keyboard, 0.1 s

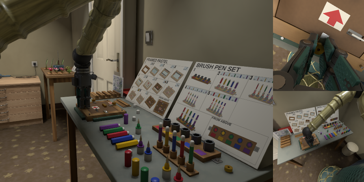R -252 272 974, 0 100 0, 61 0 -79, 16. Camera 1124, 0 21 98, 100 -2 0

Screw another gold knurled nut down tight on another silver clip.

> s1 e12 x16
